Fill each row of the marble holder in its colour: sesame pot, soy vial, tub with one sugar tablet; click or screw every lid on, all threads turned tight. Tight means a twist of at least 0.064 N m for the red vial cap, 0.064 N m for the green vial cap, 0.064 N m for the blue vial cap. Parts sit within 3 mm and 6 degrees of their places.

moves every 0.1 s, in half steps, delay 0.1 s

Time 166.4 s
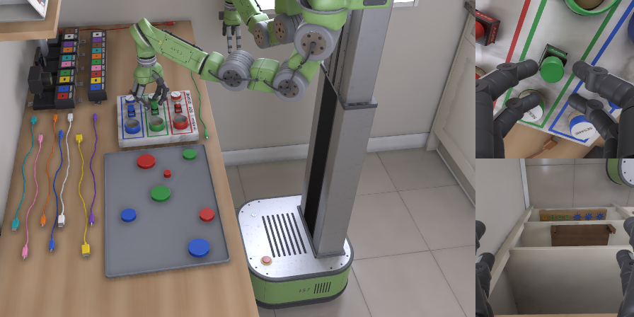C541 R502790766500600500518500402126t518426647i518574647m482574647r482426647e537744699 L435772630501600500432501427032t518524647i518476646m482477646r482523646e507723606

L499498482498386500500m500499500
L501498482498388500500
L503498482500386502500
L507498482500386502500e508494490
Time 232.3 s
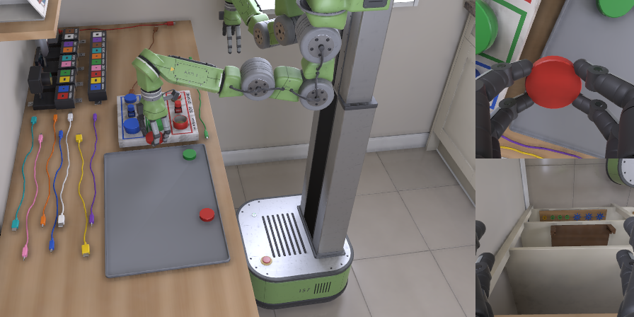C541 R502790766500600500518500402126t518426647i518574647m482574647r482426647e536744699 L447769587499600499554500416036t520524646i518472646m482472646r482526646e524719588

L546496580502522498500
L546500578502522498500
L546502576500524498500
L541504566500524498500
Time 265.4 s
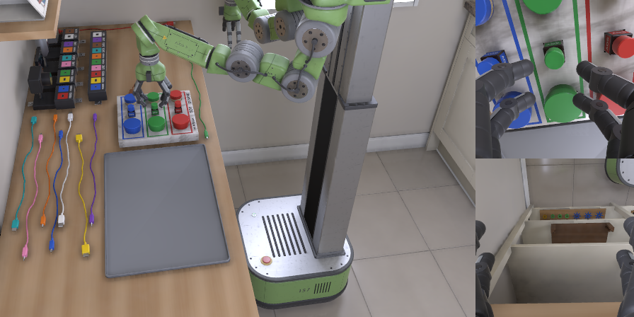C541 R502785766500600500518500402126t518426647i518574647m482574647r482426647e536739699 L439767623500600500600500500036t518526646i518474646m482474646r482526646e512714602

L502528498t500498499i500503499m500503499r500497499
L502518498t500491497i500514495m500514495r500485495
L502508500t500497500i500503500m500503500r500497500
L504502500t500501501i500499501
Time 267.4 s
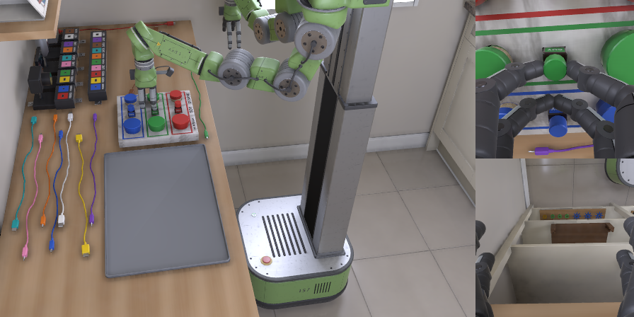C541 R502785766500600500518500402126t518426647i518574647m482574647r482426647e536739699 L434773627501600500503500400016t519516646i518484646m482494643r482505643e507723605

L502498498500508502500t499491497i500515495m500505498r500495498
Li500514495m500504498
L502498496500500500500t500492497r500496498
hold
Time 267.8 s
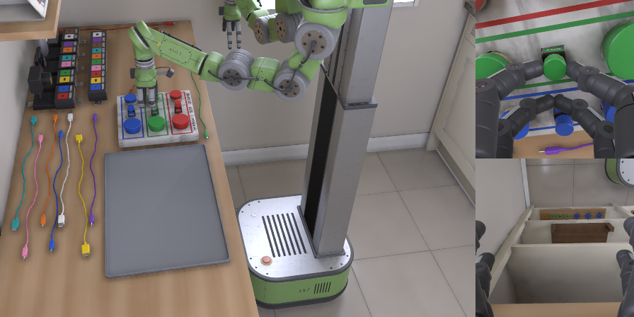C541 R502785766500600500518500402126t518426647i518574647m482574647r482426647e536739699 L434773627500600500500500400016t519516646i518483646m482493643r482506643e507723605

Lt500493497i501513495m500503499r500497498
L504500498t500495498i500509497m500502499r500498499
Lt500498499i500503499m500501500r500499500
L504498498t500501500i500499500m500499500r500500501
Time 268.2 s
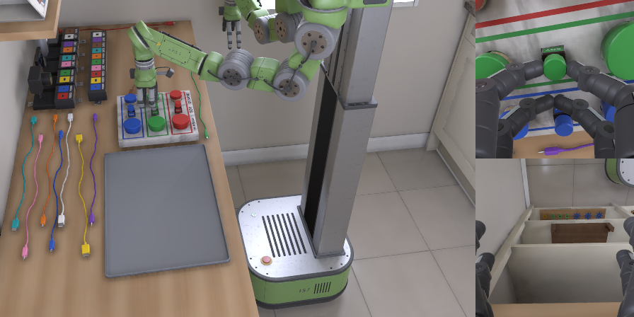C541 R502785766500600500518500402126t518426647i518574647m482574647r482426647e536739699 L434773627500600500500500400017t519516646i518483646m482493643r482506643e507723605

Li500499500m500499500r500501500
L502498498t500502500i500499500m500498500r500502500
Lt500502500i500498500m500497500r500503500
Lt500506500i500494500m500492501r500508501
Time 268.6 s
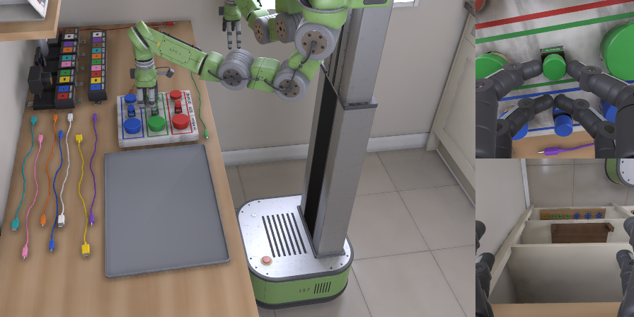C541 R502785766500600500518500402126t518426647i518574647m482574647r482426647e536739699 L434773627500600500500500400021t519518646i518481646m482491643r482508643e507723605

Lt499511500i500489500m500483502r500518502
Li500490500m500483502r500518502
Lm500486502r500515502
hold
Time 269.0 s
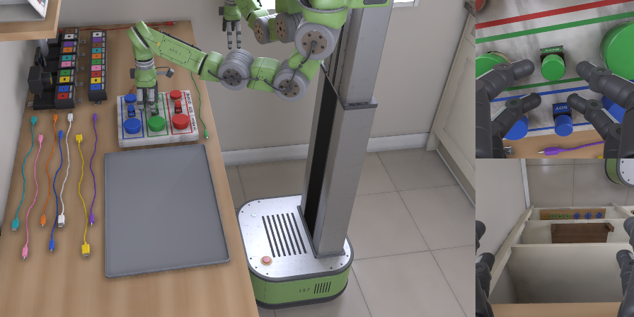C541 R502785766500600500518500402126t518426647i518574647m482574647r482426647e536739699 L434773627500600500500500400041t518528646i518472646m482476645r482524645e507723605

Lm500496501r500504501
L502498498
L502490498
L500482498500498500500r500501500
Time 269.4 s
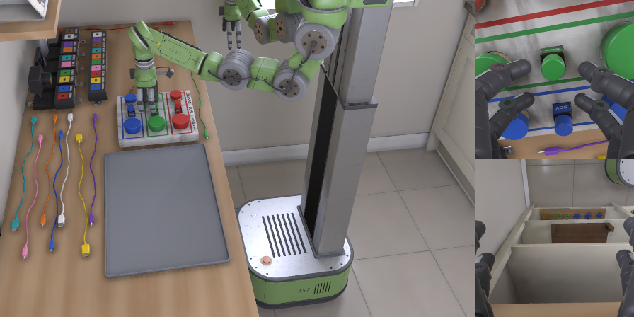C541 R502785766500600500518500402126t518426647i518574647m482574647r482426647e536739699 L434772627500600500500500400043t518529646i518470646m482471646r482529647e507723605

L490476494500486500500
L475472487500470500500
L455474480500454500500
L441480477500442500500
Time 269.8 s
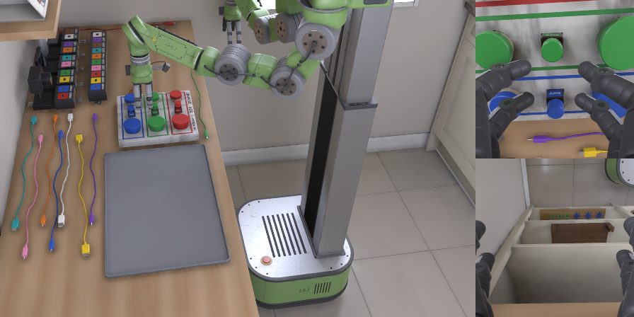C541 R502785766500600500518500402126t518426647i518574647m482574647r482426647e536739699 L430767626501600500515499401043t518529646i518470646m482471646r482530647e504719605

L443484477500436502500
L455488480500436502500
L471492485500446502500
L482492491500462502500
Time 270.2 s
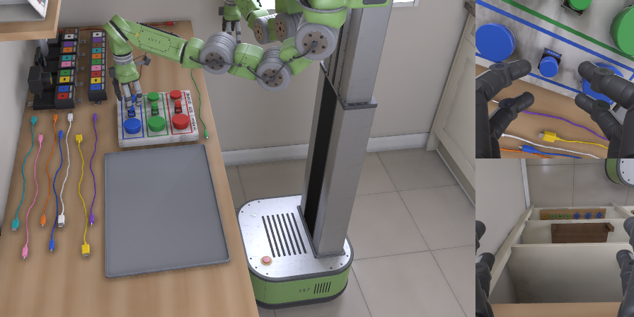C541 R501785766500600500518500402126t518426647i518574647m482574647r482426647e536739699 L418765621501600500561499421043t518529646i518470646m482471646r482530647e492707604

L492494496500480502500
L500498498
hold
hold
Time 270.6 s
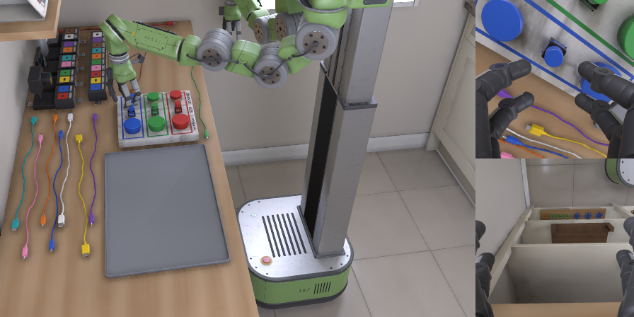C541 R502785766500600500518500402126t518426647i518574647m482574647r482426647e536739699 L416764621501600500568499427043t518529646i518470646m482471646r482530647e491706604

L502516498t500498500i500502500m500502500r500497500
L502532500t500493500i500508500m500508500r500492500
L504536498t500489500i500512500m500511500r500488500
L504528500t500489500i500512500m500511500r500488500
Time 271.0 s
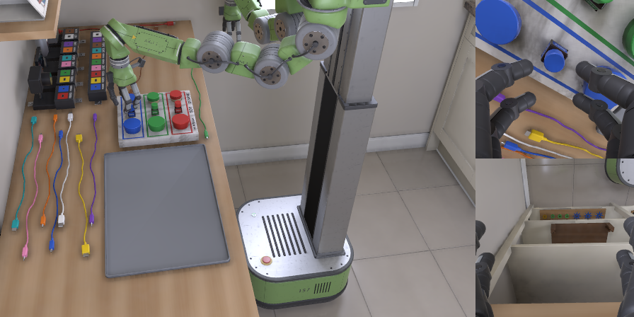C541 R502785766500600500518500402126t518426647i518574647m482574647r482426647e536739699 L416769621501600500568499427036t518525646i518473646m482474646r482526647e491708604

L504518498t500499500i500503499m500503499r500496499
L502508498t500491497i500514495m500514495r500485495
Lt500497500i500504500m500503500r500497500
Lt500492498i500511497m500510497r500489497
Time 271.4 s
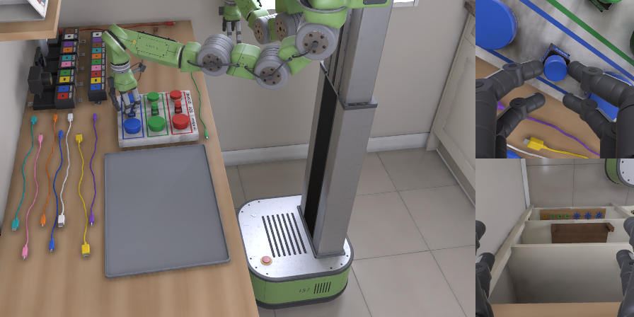C541 R502785766500600500518500402126t518426647i518574647m482574647r482426647e536739699 L416772621501600500568499426018t518517645i518484645m482486644r482513645e492710604

Lt500485494i500522491m500517493r500482492
L504500498500502500500t500479489i500531483m500526485r500473484
L502500500500520500500t500482491i500527486m500518490r500482489
L498500504502544500500t500482492i500526488m500515493r500485492
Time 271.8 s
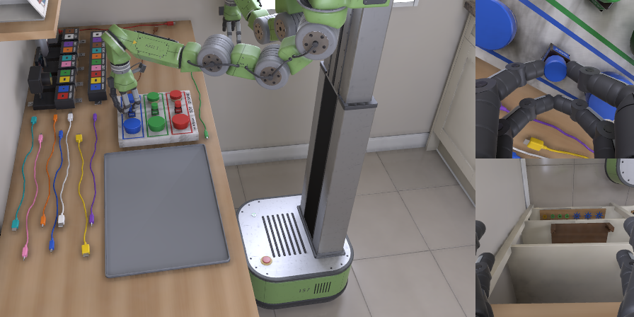C541 R502785766500600500518500402126t518426647i518574647m482574647r482426647e536739699 L416773621501600500563499423015t518516645i518485645m482494641r482504641e491711604

L498500508502568500500t500483493i500524489m500513494r500487494
L498498510500586502500t500484494i500523490m500513495
L497498512500594502500t500485494m500512494r500488494
L499498512500592500500i500522491m500511495r500489495
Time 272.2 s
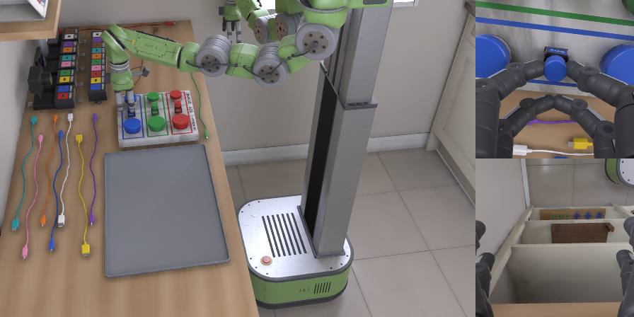C541 R502785766500600500518500402126t518426647i518574647m482574647r482426647e536739699 L415773623500600500518500402015t519516646i518484645m482494642r482505642e491712605

L502500508500572500500t499487495i500520492m500509496r500491496
L502500504500548500500t499490496i500514494m500505498r500495498
L502500500500524500500t499491497
Lt499492497i500512495m500504498r500495498
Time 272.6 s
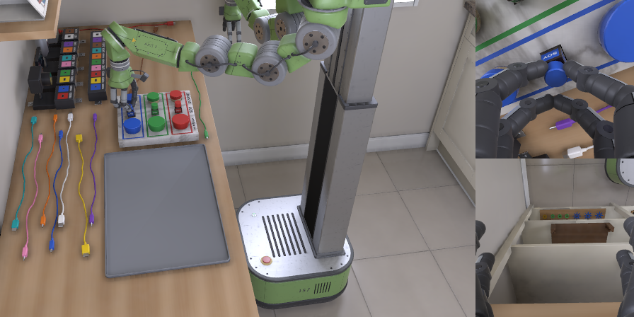C541 R502785766500600500518500402126t518426647i518574647m482574647r482426647e536739699 L415772625501600499472500404012t519515645i518486645m482494643r482505643e490713606

Lt499493498i501511496m500503499r500496499
L500500500502500502500t499494498i501510497m500502500r500498499
Li501509497m500502500
Lt499494498i501508497m500501499r500499499
